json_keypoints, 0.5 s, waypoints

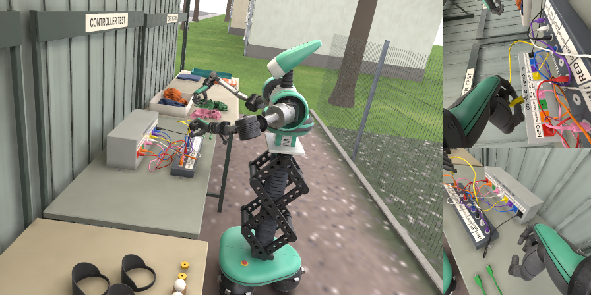R 487 -415 1035, -15 25 -96, 87 49 -1, 14, tips 17 26 106, 17 68 108, 7 43 74, -10 40 66, -21 39 59. L 504 79 1005, 86 19 -47, -33 91 -25, 2, tips 18 -34 106, 18 -58 107, 7 -45 63, -10 -44 56, -22 -42 50. Base. Camera 332 1860 1646, -1 -93 -36, -99 -4 13
{"right": {"points": [505.1, -445.9, 1149.6, 472.0, -423.8, 1035.1, 501.9, -406.9, 1034.8], "thumb": [16.8, 26.3, 106.4], "index": [17.1, 67.8, 107.7], "middle": [6.6, 43.4, 73.8], "ring": [-9.7, 40.4, 65.8], "little": [-21.3, 38.8, 59.2]}, "left": {"points": [400.8, 56.7, 1062.4, 500.3, 89.1, 1002.6, 507.8, 68.8, 1008.2], "thumb": [18.1, -34.3, 105.5], "index": [18.4, -58.4, 107.5], "middle": [6.7, -44.8, 62.7], "ring": [-9.9, -43.6, 55.6], "little": [-22.4, -41.9, 50.4]}, "base": [0.0, 0.0, 0.000]}

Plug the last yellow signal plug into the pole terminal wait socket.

{"right": {"points": [505.2, -445.8, 1149.7, 472.3, -423.8, 1035.2, 502.0, -407.0, 1034.9], "thumb": [16.9, 26.0, 106.3], "index": [17.0, 68.1, 107.7], "middle": [6.7, 43.4, 73.9], "ring": [-9.5, 40.2, 65.2], "little": [-21.1, 38.8, 58.5]}, "left": {"points": [383.9, 71.6, 1002.8, 499.4, 93.4, 976.9, 501.8, 73.7, 978.6], "thumb": [18.7, -44.3, 99.5], "index": [20.4, -48.1, 102.3], "middle": [6.7, -45.3, 62.3], "ring": [-10.0, -43.7, 55.6], "little": [-22.1, -41.8, 50.5]}, "base": [0.1, -0.2, 0.000]}
